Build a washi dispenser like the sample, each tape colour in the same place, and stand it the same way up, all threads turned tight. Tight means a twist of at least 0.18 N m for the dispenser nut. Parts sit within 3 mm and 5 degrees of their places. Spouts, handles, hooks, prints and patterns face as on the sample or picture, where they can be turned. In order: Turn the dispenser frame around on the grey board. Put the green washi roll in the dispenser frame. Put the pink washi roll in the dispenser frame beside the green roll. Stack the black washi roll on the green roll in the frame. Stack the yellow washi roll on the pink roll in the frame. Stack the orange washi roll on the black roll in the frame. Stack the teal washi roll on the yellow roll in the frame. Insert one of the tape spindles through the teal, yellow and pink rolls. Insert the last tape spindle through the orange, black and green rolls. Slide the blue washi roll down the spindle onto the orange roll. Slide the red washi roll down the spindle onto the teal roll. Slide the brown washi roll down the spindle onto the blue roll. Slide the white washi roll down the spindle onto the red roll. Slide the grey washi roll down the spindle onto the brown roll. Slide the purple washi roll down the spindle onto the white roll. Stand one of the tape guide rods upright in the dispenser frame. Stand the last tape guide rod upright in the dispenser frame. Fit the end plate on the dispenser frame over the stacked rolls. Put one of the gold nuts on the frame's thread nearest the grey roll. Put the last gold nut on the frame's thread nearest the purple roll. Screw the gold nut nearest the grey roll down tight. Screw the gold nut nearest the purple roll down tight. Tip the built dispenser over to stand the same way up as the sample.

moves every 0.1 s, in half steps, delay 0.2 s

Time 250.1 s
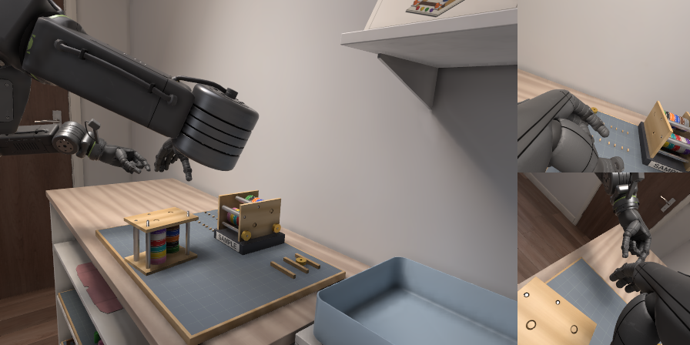C511 R454541448496600496426500567081t513477596i518601597m504601598r490602595l476598578e489505364 L423551485579551467462499407015t513480604i513441605m506463562r492467555l482467549e305533475

R500432497
R500456497
R500476497
hold
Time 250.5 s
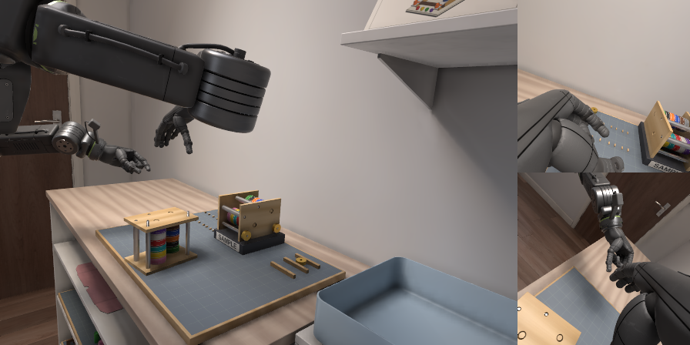C511 R454528448496600496426500567081t513477596i518601597m504601598r490602595l476598578e492496365 L423551485579551467462499407015t513480604i513441605m506463562r492467555l482467549e305533475

hold
R498498499
hold
hold
hold
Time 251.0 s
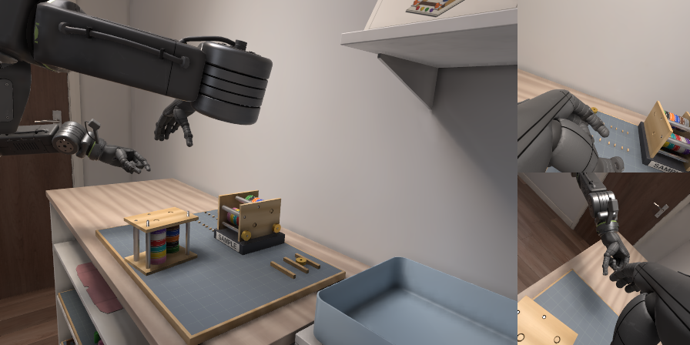C511 R454526448496600496426500567081t513477596i518601597m504601598r490602595l476598578e492495365 L423551485579551467462499407015t513480604i513441605m506463562r492467555l482467549e305533475

L500498497
hold
hold
L500498497
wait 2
R497502498 L498502499
R497512498e500512503 L498512499e501508508
R500528497e500530503 L498528499e501526508
R500546497e500548503 L500546497e503544507
R500562497e499558502 L500562497e501556498
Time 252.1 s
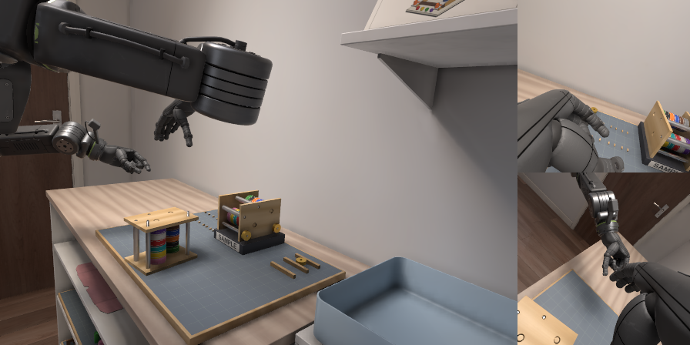C511 R453527448496600496426500567081t513477596i518601597m504601598r490602595l476598578e492497365 L423552485579551467462499407015t513480604i513441605m506463562r492467555l482467549e305534475

R498566499e499560502 L498566499e502560497
R498566499e499562502 L498564499e501560496
R498560499e499558502 L498558499e501558498
R500556497e499556502 L498556499e502556501
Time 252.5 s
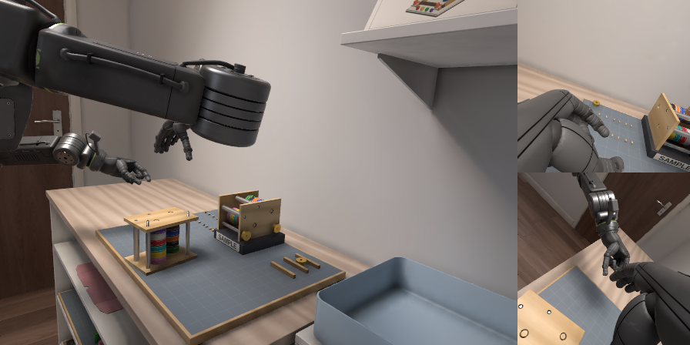C511 R454536448496600496426500567081t513477596i518601597m504601598r490602595l476598578e492506365 L424561485579552467462499407015t513480604i513441605m506463562r492467555l482467549e305543475

R500554497e499556502 L498556499e502556501
R500554497e500556503 L500556497e502556501
R498552499e500556503 L500552497e502556501
R498552499e500556503 L500552497e502556501
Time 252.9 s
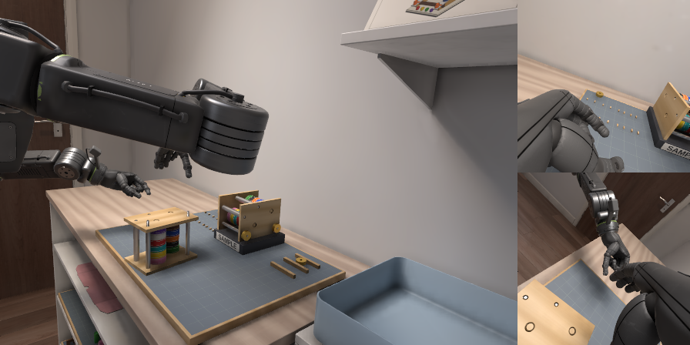C511 R454546448496600496426500567081t513477596i518601597m504601598r490602595l476598578e492515365 L423571485579551467462499407015t513480604i513441605m506463562r492467555l482467549e305552475

R498548499e500552503 L498546499e501554506
R500536497e502544504 L498536499e501546508
Le501530508
hold
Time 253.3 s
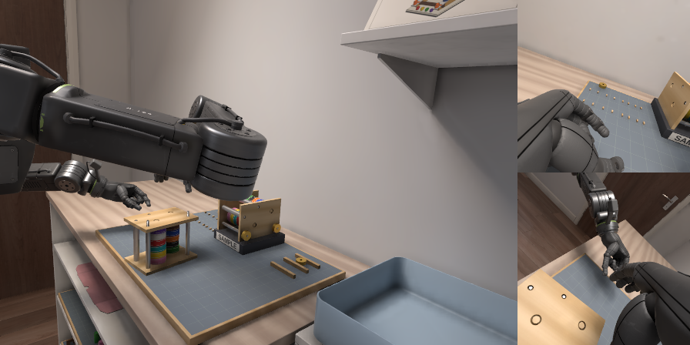C511 R454554448496600496426500567081t513477596i518601597m504601598r490602595l476598578e492523365 L423579485579551467462499407015t513480604i513441605m506463562r492467555l482467549e305561475

R498502499
hold
hold
hold
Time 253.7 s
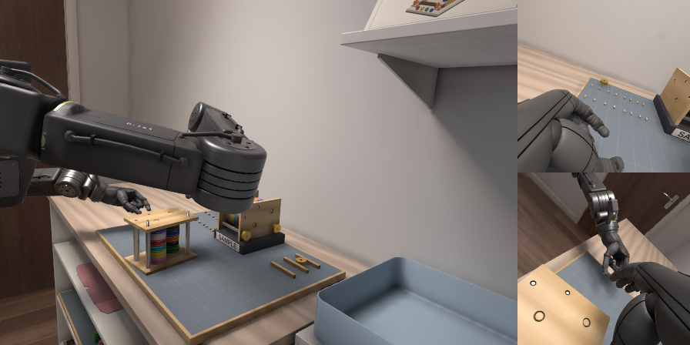C511 R454556448496600496426500567081t513477596i518601597m504601598r490602595l476598578e492525365 L423580485579551467462499407015t513480604i513441605m506463562r492467555l482467549e305562476

Rt500502501i500498502m500499500r500497501
Rt501506504i501494505m500496503r499476505l500490507
Rt501509506i502490506m501492505r500442490l503460510
Rt501510505i502490505m501490506r501440469l505440490
Rt501507503m501492504r502461458l505449464
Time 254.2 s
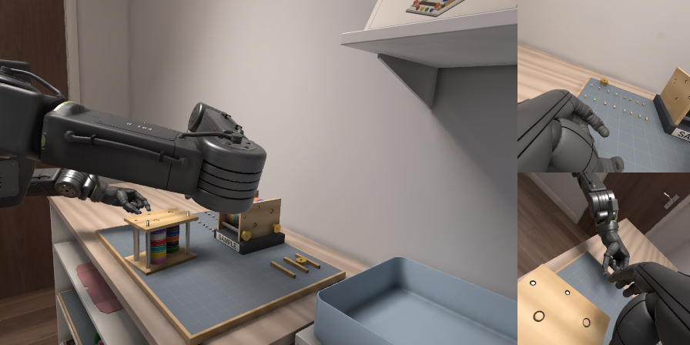C511 R454556448496600496426500567081t513482600i519596601m504598601r489573599l477583588e492525365 L423581485579551467462499407015t513480604i513441605m506463562r492467555l482467549e305562476

Rt499504501r501487473l503476465
Rt499502501l501496480
hold
Rr501500498l500501497
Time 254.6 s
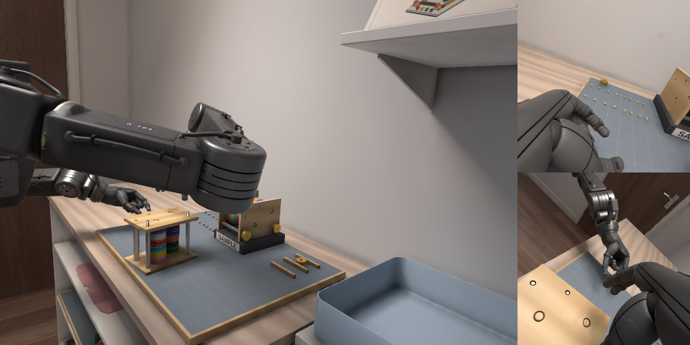C511 R454556448496600496426500567081t513489603i520589604m505590605r491534559l482532554e492525365 L423581485579551467462499407015t513480604i513441605m506463562r492467555l482467549e305562476

R502500497t500508501i500492501m500496500r501500496
R515500496501500498500t500512501i500487501m500491500
R535498496504500495500t500512501i500485501m500488500r500500498
R570498496506502492500t500512500i500487500m500488500
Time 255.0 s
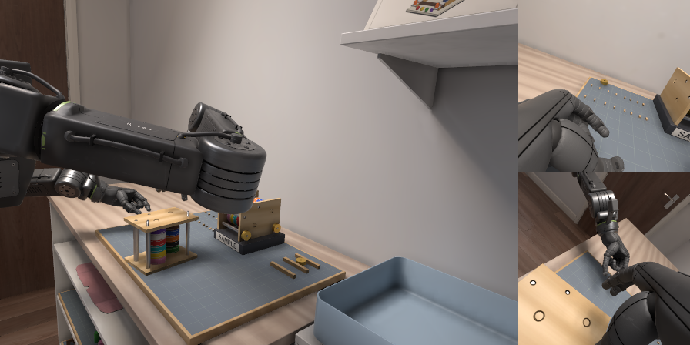C511 R454556448496600496426500567074t513496604i520581605m505586605r492534556l482533551e492525365 L423581485579551467462499407015t513480604i513441605m506463562r492467555l482467549e305562476

R600498496510502490500t500512500i500487500m500488500e505476469
R625500494511504488500t500512500i500495500m500488500e505474462
R638500494514504488500t500505500i500495500m500489500e505474466
R644502493513506485500t500504500i500497500m501495500e502490474
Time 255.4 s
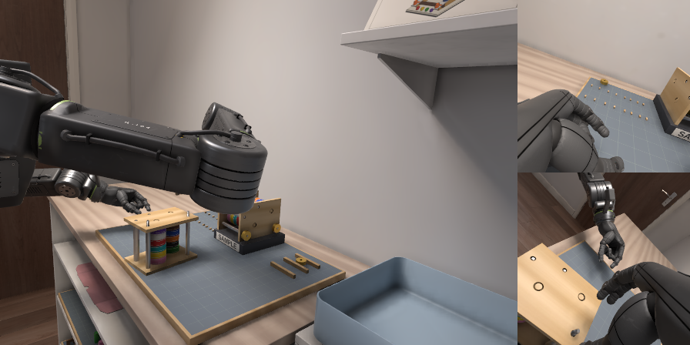C511 R468556448500600500427500568045t513511605i520566605m505570605r492533555l482533551e493523361 L423581485579551467462499407015t513480604i513441605m506463562r492467555l482467549e305562476

R644508493515506483500t500500499i500499500m501500500e500498483
R641526493513506485500t500507499i500496499m500498499r500500499l501500499e498506489
R636546493513504485500t500501500i500499500m500498500r500501500e497516498
R628566494512504487500t500505500i500497500m500497500
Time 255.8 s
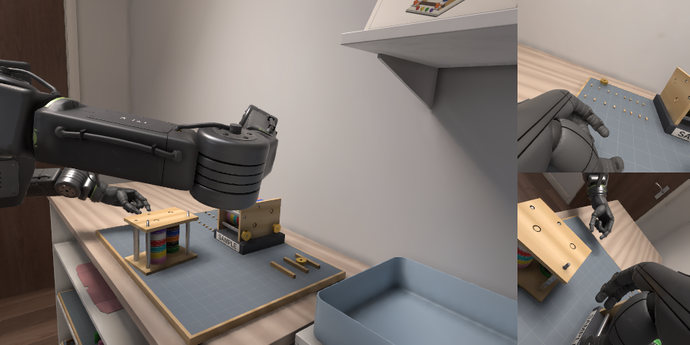C511 R491557447508599508429500570037t513515604i520564605m506565605r492534555l482533550e493521357 L423581485579552467462499407015t513480604i513441605m506463562r492467555l482467549e305562476

R622580495512504487500t500499501i500501501m500500501r500500501
R618588494512504487500t500499500
R615592495512504487500i500501500
R614592493511504485500
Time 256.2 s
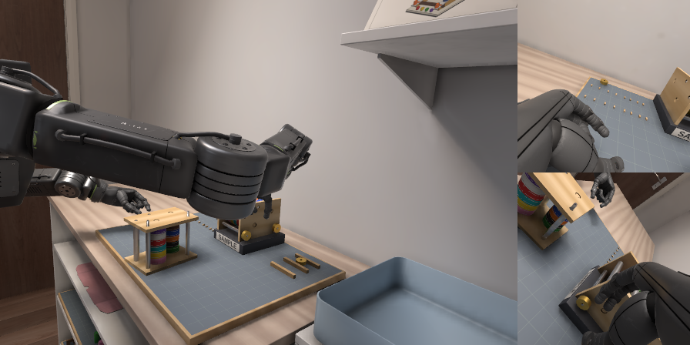C511 R511568447514598514430500572034t513517605i520563606m505563605r492534556l483533550e492526359 L424581485579552467462499407015t513480604i513441605m506463562r492467555l482467549e305562476

R608588494509504487500
R590574496508504489500
R566556498507504490500
R536534499
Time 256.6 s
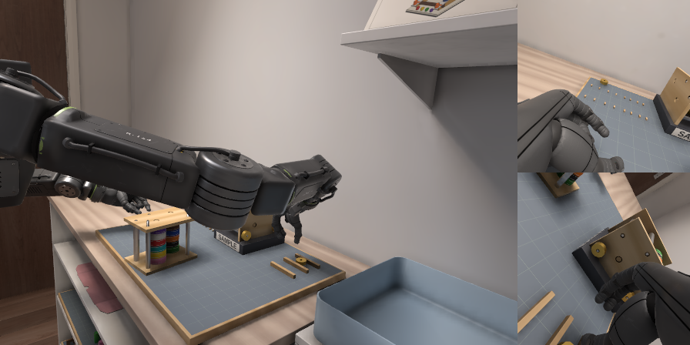C511 R529582446520596519432500573035t513516604i520563605m505563606r492534556l483533550e490531367 L424581485579552467463499407015t513480604i513441605m506463562r492467555l482467549e305562476

R516516499
hold
R500500500
hold
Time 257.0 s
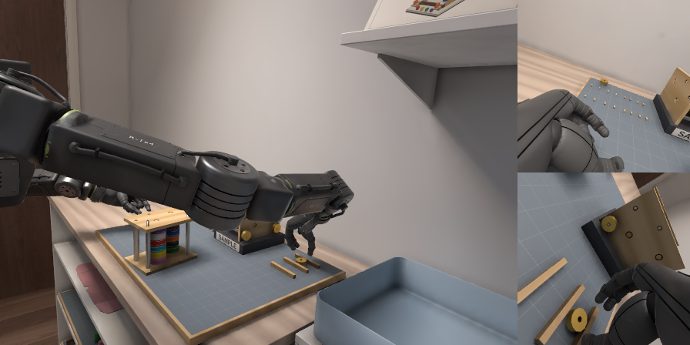C511 R534586446523595521432500574035t513516604i520563605m505563606r492534556l483533550e489533371 L423581485579552467462499407015t513480604i513441605m506463562r492467555l482467549e305562476

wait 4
R496496499
hold
hold
hold
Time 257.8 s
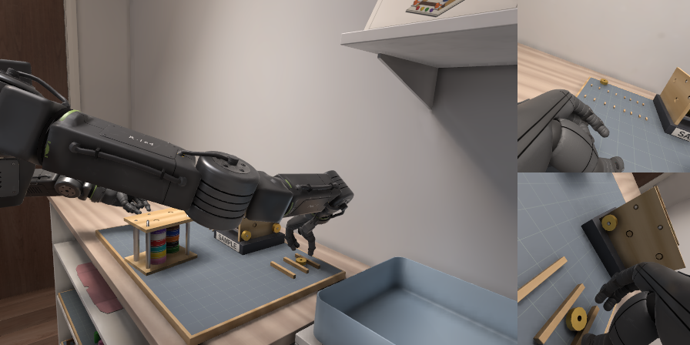C511 R534586446523595521433501574035t513516604i520563605m505563606r492534556l483533550e489533371 L424581485579552467462499407015t513480604i513441605m506463562r492467555l482467549e305562476

R498500499
R498508499
R498518499
R498532499
R498540499
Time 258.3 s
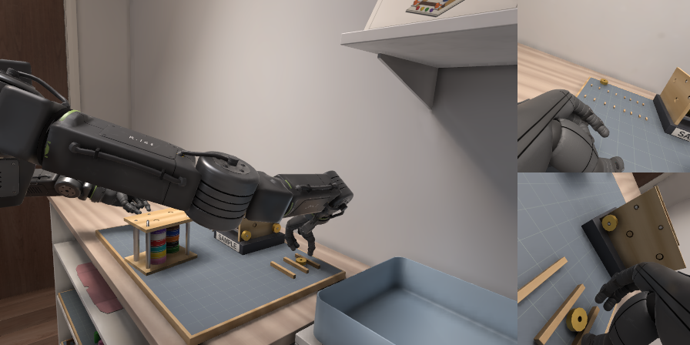C511 R534587446523595521433500574035t513516604i520563605m505563606r492534556l483533550e489533371 L424581485579552467462499407015t513480604i513441605m506463562r492467555l482467549e305562476

R497536498500500503500
R497526498
hold
hold
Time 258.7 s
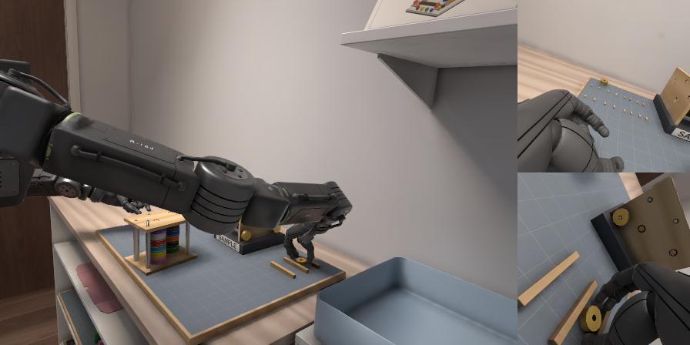C511 R534593446522595521432500574035t513516604i520563605m505563606r492534556l483533550e488536374 L424581485579552467462499407015t513480604i513441605m506463562r492467555l482467549e305562476

hold
hold
Rt500502500i500498500m500496499
Rt500505500i500496500m500494499
Rm500495500
